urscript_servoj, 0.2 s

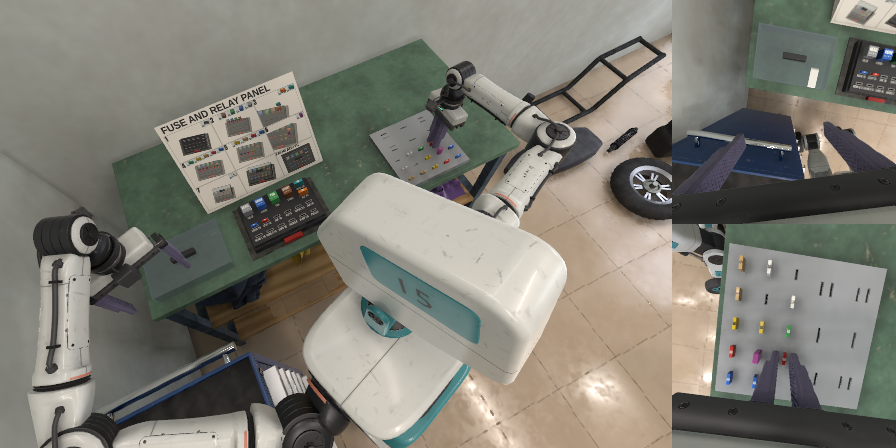R joints 100 92 -104 82 -84 85 -82, 359 -598 877, 3 10 -99, 95 -32 0, 17. L joints 124 47 -100 86 112 -107 41, 468 283 1116, 0 0 -100, 0 -100 0, 128. Torso joints 335. Base. Camera 25 133 1822, 34 -27 -90, -71 -70 -5
servoj([1.7484, 1.6042, -1.8182, 1.4301, -1.4666, 1.4873, -1.4289]) # right
rq_move(221) # right
servoj([2.1623, 0.8208, -1.7406, 1.5067, 1.9593, -1.8605, 0.7095]) # left
rq_move(0) # left
set_torso([0.335])
set_base([0.000, 0.000, 0.0000])

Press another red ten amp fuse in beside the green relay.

servoj([1.7412, 1.6040, -1.8222, 1.4332, -1.4650, 1.4731, -1.4273]) # right
set_base([0.000, 0.000, 0.0002])
